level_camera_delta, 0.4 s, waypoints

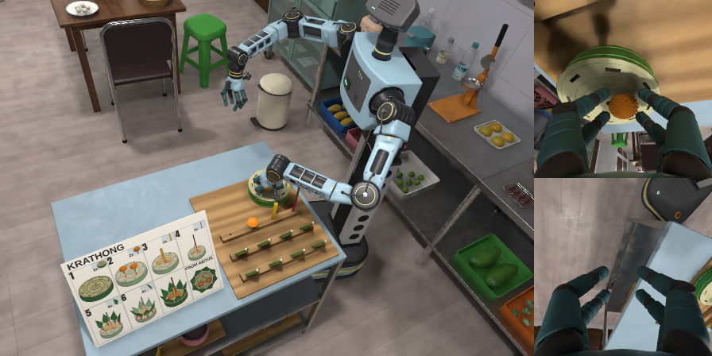R -25 1124 1396, -1 98 -17, 73 -11 -68, 36, tips 19 -26 131, 19 26 131, -19 26 131, -19 -26 131. L 130 1198 1002, -9 92 37, -97 0 -25, 36, tips 19 27 131, 19 -25 131, -19 -26 131, -19 26 131. Base. Camera 2076, 8 75 66, 99 -11 0

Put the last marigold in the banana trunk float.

R500500500500500500501t500500499i500501500m500500500r500501500 L499472492499501500501t500500500i500499500m500500500 B500500500
